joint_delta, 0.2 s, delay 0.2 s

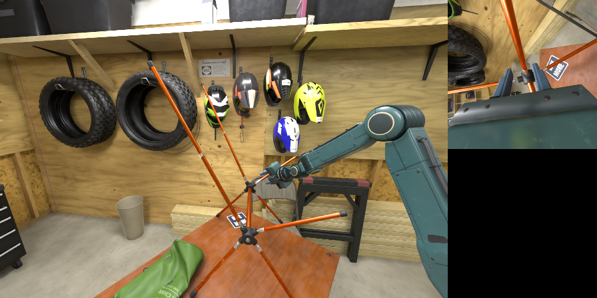R joints 20 26 109 -7 -16 -121, 593 -177 296, 85 -18 -49, -52 -32 -79, 41. Camera 95 444 643, 78 -58 -25, -59 -80 0

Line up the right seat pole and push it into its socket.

R503402426504783514568
